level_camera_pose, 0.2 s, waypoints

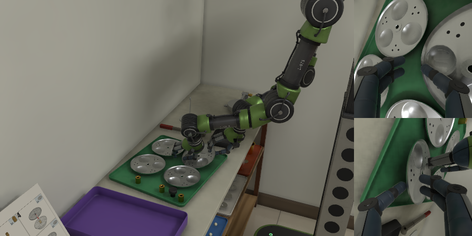R 177 903 1489, -72 70 3, -69 -70 -17, 22, tips 0 -20 145, 12 19 146, -12 19 146. L 34 928 1482, -42 77 49, 87 49 -2, 27, tips 0 22 145, 12 -22 147, -12 -22 147. Base. Camera 964, 1 45 89, 100 -2 0
R544726622428570503431430483022t500500500i500500500m500500500 L509732620458577549587549498027t500500500i500500500m500500500 B500500500

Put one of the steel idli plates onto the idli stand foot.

R539727622428570503431430483023 L509733620458577549587549497032t500505501
